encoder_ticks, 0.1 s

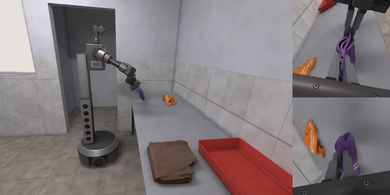R joints 64 29 -101 107 -41 -64 54, 537 -137 172, 65 8 -76, -76 8 -64, 9. L joints 58 24 -101 83 -2 3 13, 553 -37 189, 27 -86 -43, -74 10 -66, 9. Torso joints 936. Base. Camera 186 -1798 638, 25 92 -30, 97 -24 4
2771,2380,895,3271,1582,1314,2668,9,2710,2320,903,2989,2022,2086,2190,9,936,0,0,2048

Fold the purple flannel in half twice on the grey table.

2714,2326,1012,3246,1281,1230,2858,4,2690,2302,899,2920,2048,2202,2160,5,935,0,0,2048
